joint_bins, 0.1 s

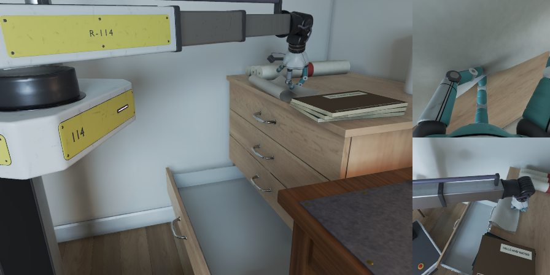R joints -55 208 208 12 -74 -7, 538 783 855, 0 33 -94, 50 82 29, 70, tips 0 -5 145, 97 56 127, -8 7 146. Torso joints 606. Camera 462 -471 1100, -20 91 -35, 98 21 -2

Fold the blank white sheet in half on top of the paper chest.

128 128 128 128 128 128 129 128 128 128 128 128 128 126 127 128 128
